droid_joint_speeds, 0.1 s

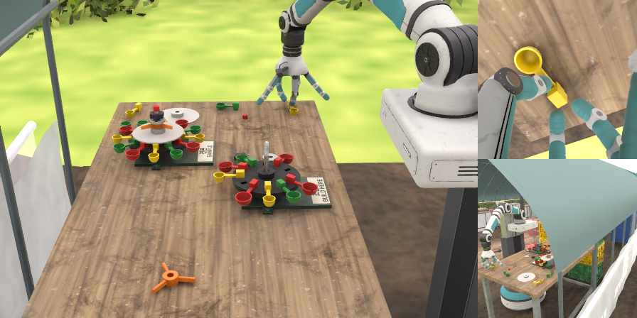R joints 68 64 61 0 55 13, 318 -637 34, 0 1 -100, 15 -99 -1, 32, tips 0 -23 147, 110 -36 132, 15 20 147, -14 20 147, -110 -35 132. Torso joints 725. Base. Camera 491 1125 722, 0 -89 -46, -100 1 -1

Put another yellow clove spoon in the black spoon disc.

[0.00, 0.02, 0.00, 0.00, -0.01, 0.00, 0.91, 0.000, -0.006, -0.009, 0.000, 0.000, 0.000, 0.000, 0.000, 0.000, 0.000, 0.000, 0.000, 0.000, 0.000, 0.000, 0.000, 0.000, 0.000, 0.00]
